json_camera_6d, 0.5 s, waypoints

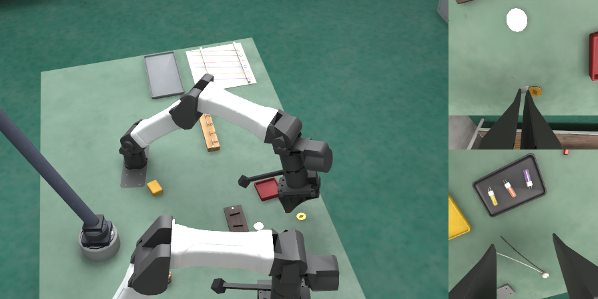R 77 362 1259, 1 72 70, 0 -70 72, 75. L 162 151 1554, 25 78 58, 20 -63 75, 7. Camera 1262, -5 -71 -70
{"right": {"position": [0.077, 0.362, 1.259], "rotation": [-1.000, 0.012, 0.007, -0.003, -0.695, 0.719], "gripper": 0.075}, "left": {"position": [0.162, 0.151, 1.554], "rotation": [-0.946, 0.072, 0.315, 0.203, -0.626, 0.753], "gripper": 0.007}}

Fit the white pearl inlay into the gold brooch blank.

{"right": {"position": [0.077, 0.362, 1.260], "rotation": [-1.000, 0.012, 0.007, -0.004, -0.695, 0.719], "gripper": 0.075}, "left": {"position": [0.199, 0.142, 1.567], "rotation": [-0.832, 0.544, -0.108, -0.440, -0.530, 0.725], "gripper": 0.000}}
